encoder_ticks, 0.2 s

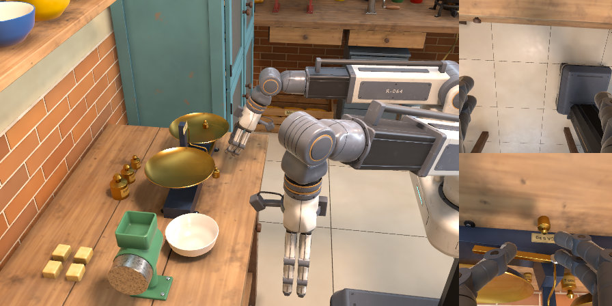R joints -7 91 94 0 -64 -92, 671 -91 109, 45 6 -89, -16 99 -2, 40, tips 0 -29 146, 12 28 147, -12 28 147. L joints 40 112 161 0 -112 50, 461 520 284, 0 0 -100, 0 -100 0, 126, tips 0 75 145, 12 -74 147, -12 -74 147. Torso joints 664. Camera 479 1120 896, 14 -82 -55, -99 -15 -1
1966,3089,94,2047,1316,1001,40,0,-29,146,12,28,147,-12,28,147,2507,3320,161,2048,775,2613,126,0,75,145,12,-74,147,-12,-74,147,664

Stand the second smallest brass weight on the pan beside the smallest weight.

1975,3040,101,2108,1400,888,40,0,-29,146,12,28,146,-12,29,147,2508,3320,161,2048,776,2613,126,0,75,145,12,-74,147,-12,-74,147,664
